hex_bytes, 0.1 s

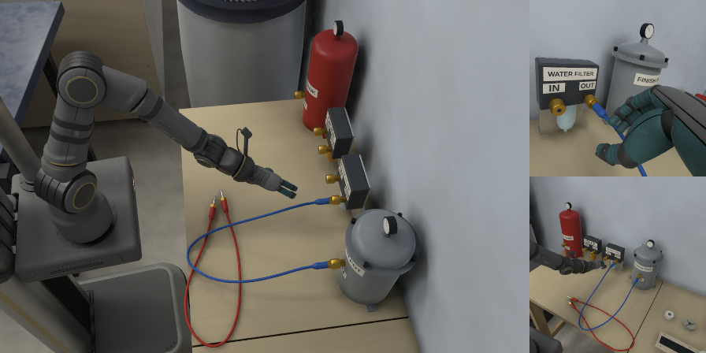R 83 985 652, 57 78 26, 65 -24 -72, 25, tips 13 20 104, 18 58 105, 3 58 105. Base. Camera 1130, 2 82 57, 100 -3 0

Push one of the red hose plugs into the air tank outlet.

7E87A67FE8857F9752B17800800800800800800800800800800800800
